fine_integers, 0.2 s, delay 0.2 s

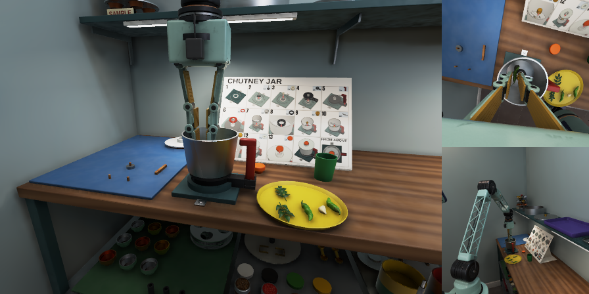R 746 -206 128, 0 0 -100, -89 -46 0, 20. Camera 416 180 266, 55 -78 -30, -81 -58 1
74574,-20620,12847,26868,-16275,32,2026

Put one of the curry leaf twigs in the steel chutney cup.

74569,-20619,13547,26868,-16284,39,2025
